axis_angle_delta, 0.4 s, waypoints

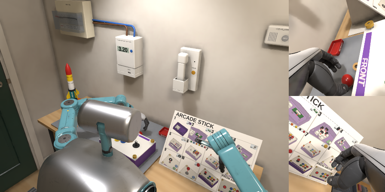R 444 -344 203, 1 0 -100, 96 -26 1, 25, tips 15 27 124, 24 67 126, 6 67 125. L 579 205 68, 0 0 -100, -75 66 0, 44, tips 15 -17 124, 24 -76 126, 6 -77 125. Base. Camera -229 -458 842, 70 54 -46, 61 -79 -1

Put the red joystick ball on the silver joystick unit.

right position: 0.0 0.0 0.0; gripper: 2.5; thumb: 0.0 0.0 0.0; index: 0.0 0.0 0.0; middle: 0.0 0.0 0.0
left position: -0.3 0.1 -3.4; rotation: 0.26 0.91 -0.32 0.1; gripper: 4.4; thumb: 0.0 0.0 0.0; index: 0.0 0.0 0.0; middle: 0.0 0.0 0.0
base: 0.0 0.0 0.0
